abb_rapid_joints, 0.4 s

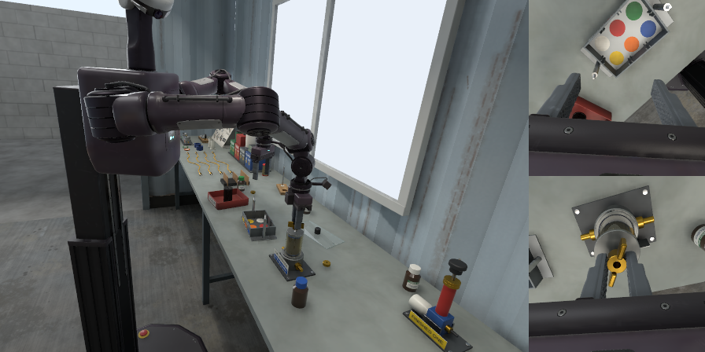R joints 97 1 -118 68 -66 16 -32, 535 8 167, 0 0 -100, 19 -98 0, 20. L joints 118 62 -125 117 -76 7 107, 420 288 242, 0 0 -100, -57 -82 0, 80. Torso joints 829. Base. Camera 360 -848 626, 6 94 -32, 100 -4 7
T_ROB_R: MoveAbsJ [96.7,0.8,-117.8,68.4,-66.3,15.7,-31.5], vmax, fine, tool0;
T_ROB_R: g_MoveTo 19.9;
T_ROB_L: MoveAbsJ [118.4,61.6,-124.8,116.9,-75.7,7.3,107.3], vmax, fine, tool0;
T_ROB_L: g_MoveTo 79.7;
Set_torso [828.7];
Set_base [0.0,0.0,0.0];

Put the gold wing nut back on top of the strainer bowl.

T_ROB_R: MoveAbsJ [95.9,0.6,-118.2,67.9,-65.6,15.3,-31.6], vmax, fine, tool0;
T_ROB_R: g_MoveTo 1.4;
T_ROB_L: MoveAbsJ [118.4,61.5,-124.8,116.8,-75.7,7.3,107.3], vmax, fine, tool0;
Set_base [0.0,-0.1,0.0];
